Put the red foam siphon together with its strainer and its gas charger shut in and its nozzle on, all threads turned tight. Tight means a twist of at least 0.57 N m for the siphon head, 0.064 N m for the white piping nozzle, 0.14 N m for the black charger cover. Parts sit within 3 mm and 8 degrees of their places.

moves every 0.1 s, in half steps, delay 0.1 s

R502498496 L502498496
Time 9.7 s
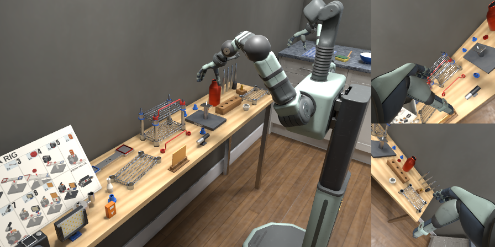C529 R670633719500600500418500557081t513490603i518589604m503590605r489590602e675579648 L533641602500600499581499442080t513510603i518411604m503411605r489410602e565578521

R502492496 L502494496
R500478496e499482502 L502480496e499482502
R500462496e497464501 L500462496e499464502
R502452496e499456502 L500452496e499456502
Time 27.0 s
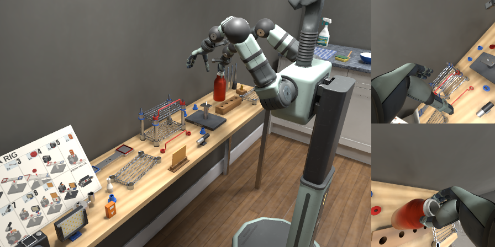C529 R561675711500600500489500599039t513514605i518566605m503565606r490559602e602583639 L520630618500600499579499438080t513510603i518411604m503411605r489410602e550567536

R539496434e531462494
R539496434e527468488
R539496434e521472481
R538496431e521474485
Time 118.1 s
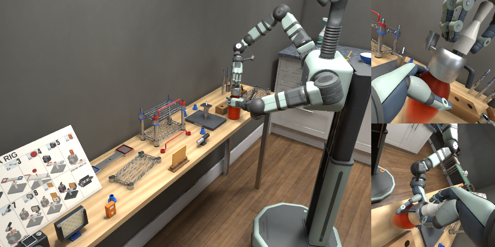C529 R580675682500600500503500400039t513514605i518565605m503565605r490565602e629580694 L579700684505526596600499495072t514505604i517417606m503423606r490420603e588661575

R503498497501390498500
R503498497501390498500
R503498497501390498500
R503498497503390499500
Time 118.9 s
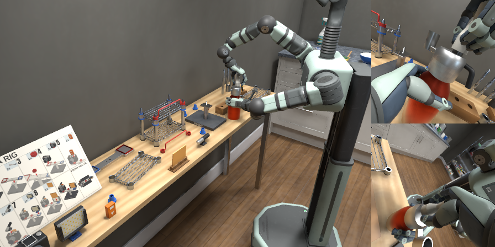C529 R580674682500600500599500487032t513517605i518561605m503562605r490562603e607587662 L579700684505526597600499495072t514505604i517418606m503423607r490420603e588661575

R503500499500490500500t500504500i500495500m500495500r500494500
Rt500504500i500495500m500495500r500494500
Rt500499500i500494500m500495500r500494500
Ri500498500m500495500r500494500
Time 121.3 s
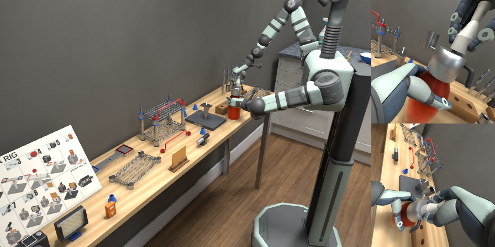C529 R580675681500600500400500508019t512522604i519554605m503553605r490548603e641566682 L579700684505526597600499495072t513504605i517418606m503423607r490420603e588661575

R499500497499590502500
R501500498501590503500
R501500498502594501500
R501498498502598501500 Li500516502m500512499
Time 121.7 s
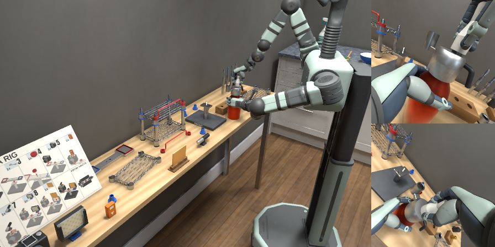C529 R580675681500600500427500569019t514522604i518554606m503553605r490548603e630564655 L579700684505526597600499495072t513504605i517418606m503422607r490420603e588661575

R500500500502604501500e457530436
R500500500500606500500
R502498501499608502500
R503498499500608500500 Lm501514499
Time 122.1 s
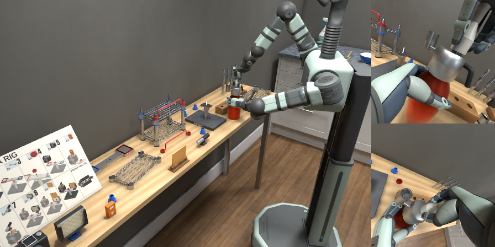C529 R580675682499600500495500600019t514522604i518554606m503553605r490548603e622570646 L579700684505526596600499495070t514504605i518419607m503422607r490419603e588661575

R502500496500606500500
R502498496500606500500t501520494
R503498497500606500500
R503500497498606499500
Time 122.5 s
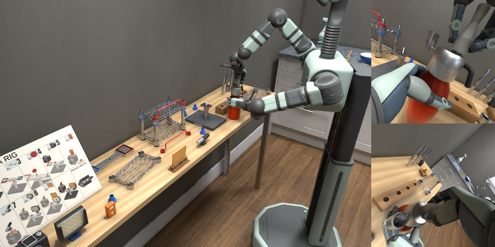C529 R580675682500600501567500574019t513522604i518554606m503553605r490548603e613579650 L579700684505526596600499495070t514504605i518419607m503422607r490419603e588661575

R503500497497606501500
R503498497499606502500
R506498496499606502500
R506500496497602501500t501516495i499488496m500496498
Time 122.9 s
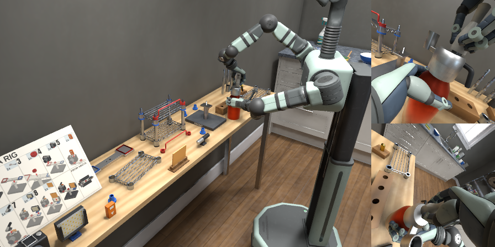C529 R580675682499600501600501504019t513522605i518554606m503553605r490548603e608587664 L579700684505526596600499495070t513504605i518419607m504422607r490419603e588661575

R506498496498576499500t500506499i500496499m500498500
R503498497500542500500t500500499i500501500m500501500
R502498494500496500500t501500500r500501500
R502498494500458500500t501500500i500501500m500501500r500502500
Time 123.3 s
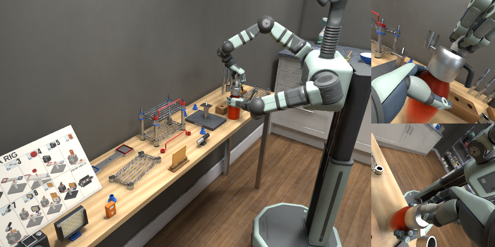C529 R580675682500600500596500472023t513520605i518555606m503554605r490548603e608590673 L579700684505526596600500495070t514503605i518419607m504422607r490419603e588661575

R502498494502424501500i500501500m500502500
R502498496502402501500t499499500i500503500m500503500r500503500
R501498498503392499500t498495500i500507500m500507500r500508500 Lt499463499i498514501m500514498r501510501
R500498500503390499500t498492500i500508500m500509500r500512500
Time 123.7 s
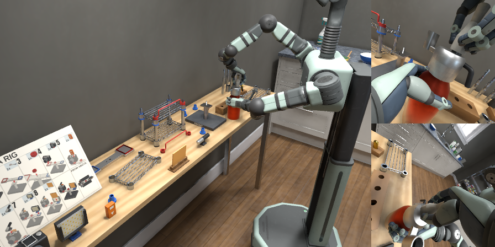C529 R580675682500600500593500536028t514518605i518559606m503557605r490553603e609584657 L579700684505526596600499495070t514503605i518420607m504422607r490419603e588661575

R500498500503392499500t499495500e530462435
R500498500501392498500t500499500r500508500
R501498498501392498500
R499500497500392500500e541462496
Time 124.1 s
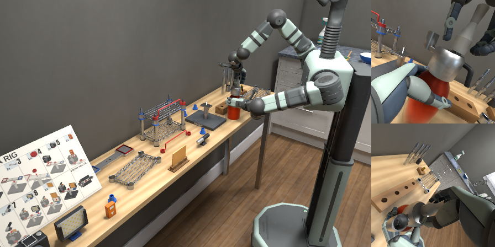C529 R580675682501600500538500592039t513514605i518565606m503564605r490564603e617575646 L579700684505526596600500495068t514502605i518420606m503421607r490419603e588661576

R499500497502390501500
R498498499502390501500
R498498499500392500500
R499498497500392500500e538472570
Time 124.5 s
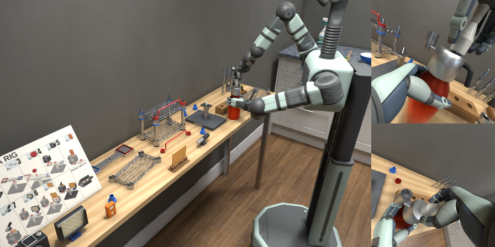C529 R580675682500600500469500595038t513514605i518565606m503564605r490565603e624569647 L579700684505526596600500495068t514502605i518420606m503421607r490419603e588661576

R501498498502398501500
R501498498503404499500
R501500498503408499500e549500621
R502500496501410498500e549510614
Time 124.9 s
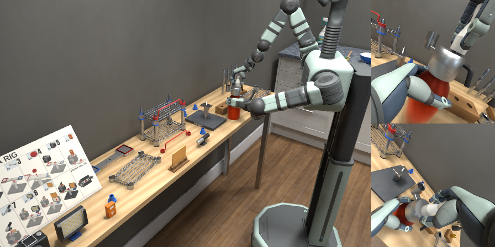C529 R580675681500600500413500549038t513514605i518565606m503564605r490565603e633564665 L579700684505526596600500495068t514502605i518420606m503421607r490419603e588661576

R503500497501410498500e538514585
R502498496500404500500
R502498494502398501500
R503498497502392501500
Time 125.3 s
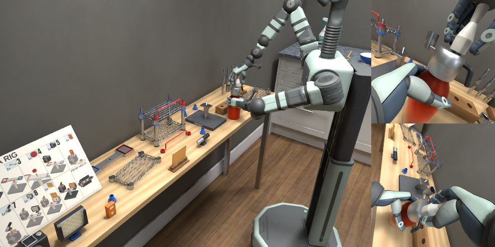C529 R580675681500600500403500474038t513514605i518565606m503564605r490565603e644569690 L579700684505526596600500495068t514502605i518420606m503421607r490419603e588661575

R503498497501390498500
R502498496501390498500
R503498497501390498500
R503498497501390498500
